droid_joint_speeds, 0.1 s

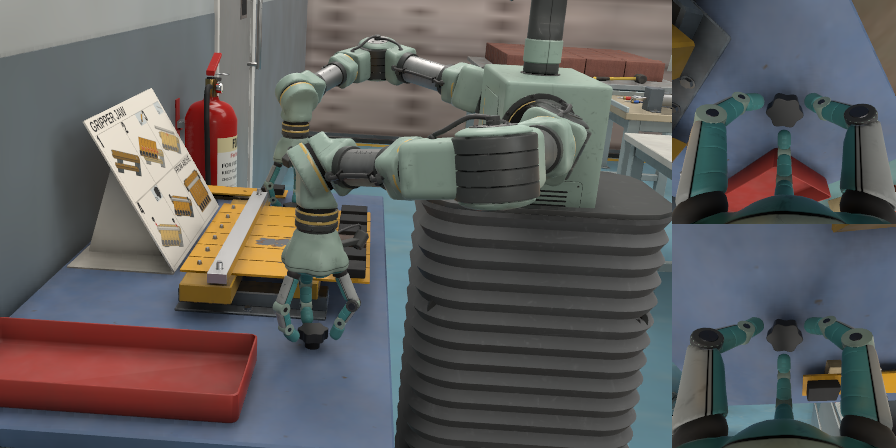R joints 103 48 -112 108 -112 90 -115, 475 -256 35, 0 0 -100, 83 -56 0, 54, tips 0 -35 147, 30 18 147, -30 18 147. L joints 110 72 -118 121 118 -94 61, 386 376 33, 0 0 -100, -97 25 0, 53, tips 0 35 147, 30 -17 147, -30 -17 146. Torso joints 288. Base. Camera 329 1415 516, 3 -95 -30, -100 -5 5

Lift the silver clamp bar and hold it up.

[0.30, -0.03, 0.07, -0.03, 0.16, 0.29, -0.07, 0.62, 0.000, 0.000, 0.000, 0.000, 0.000, 0.000, 0.000, 0.000, 0.000, 0.39, -0.03, 0.10, -0.03, 0.56, -0.46, 0.00, 0.58, 0.000, 0.040, 0.000, 0.042, -0.019, 0.005, -0.042, -0.030, 0.004, 0.000, 0.000, 0.000, 0.00]
